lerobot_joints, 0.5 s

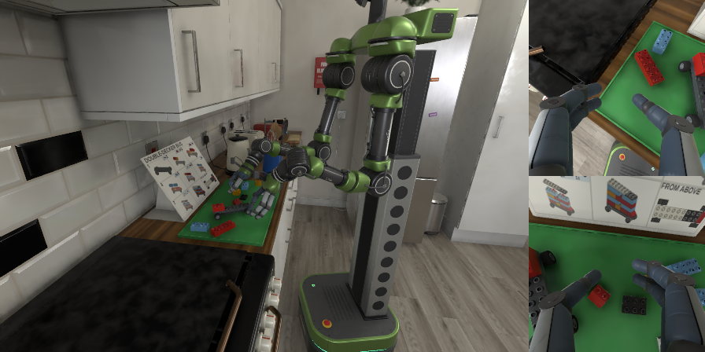R joints -25 9 99 14 -63 103, 618 -15 991, 61 -19 -77, -12 -98 15, 43, tips 0 -31 145, 12 30 146, -12 29 147. L joints 15 -8 123 37 -82 79, 528 281 1023, 58 22 -78, 24 -97 -9, 42, tips 0 31 145, 12 -29 147, -12 -29 147. Torso joints 729. Base. Camera 558 1092 1460, -8 -93 -35, -100 9 0
{"right_j1.pos": -24.5, "right_j2.pos": 8.7, "right_j3.pos": 99.1, "right_j4.pos": 13.9, "right_j5.pos": -63.2, "right_j6.pos": 103.1, "right_grip.pos": 34, "right_thumb_x.pos": 0.0, "right_thumb_y.pos": -30.6, "right_thumb_z.pos": 145.3, "right_index_x.pos": 11.5, "right_index_y.pos": 29.5, "right_index_z.pos": 146.4, "right_middle_x.pos": -11.5, "right_middle_y.pos": 29.4, "right_middle_z.pos": 147.0, "left_j1.pos": 15.0, "left_j2.pos": -8.2, "left_j3.pos": 123.3, "left_j4.pos": 37.0, "left_j5.pos": -82.0, "left_j6.pos": 79.1, "left_grip.pos": 34, "left_thumb_x.pos": 0.0, "left_thumb_y.pos": 30.6, "left_thumb_z.pos": 145.4, "left_index_x.pos": 11.5, "left_index_y.pos": -28.9, "left_index_z.pos": 146.6, "left_middle_x.pos": -11.5, "left_middle_y.pos": -28.9, "left_middle_z.pos": 146.6, "t1.pos": 728.8, "forward.pos": 0.0, "left.pos": 0.0, "turn_left.pos": 0.0}

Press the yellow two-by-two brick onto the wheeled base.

{"right_j1.pos": -18.9, "right_j2.pos": 1.8, "right_j3.pos": 104.3, "right_j4.pos": 11.2, "right_j5.pos": -60.2, "right_j6.pos": 109.4, "right_grip.pos": 34, "right_thumb_x.pos": 0.0, "right_thumb_y.pos": -30.5, "right_thumb_z.pos": 145.3, "right_index_x.pos": 11.5, "right_index_y.pos": 29.2, "right_index_z.pos": 146.4, "right_middle_x.pos": -11.5, "right_middle_y.pos": 29.1, "right_middle_z.pos": 147.0, "left_j1.pos": 15.0, "left_j2.pos": -8.1, "left_j3.pos": 123.2, "left_j4.pos": 37.0, "left_j5.pos": -81.9, "left_j6.pos": 79.1, "left_grip.pos": 34, "left_thumb_x.pos": 0.0, "left_thumb_y.pos": 30.9, "left_thumb_z.pos": 145.5, "left_index_x.pos": 11.5, "left_index_y.pos": -29.3, "left_index_z.pos": 146.7, "left_middle_x.pos": -11.5, "left_middle_y.pos": -29.3, "left_middle_z.pos": 146.7, "t1.pos": 728.8, "forward.pos": 0.0, "left.pos": -0.1, "turn_left.pos": 0.0}
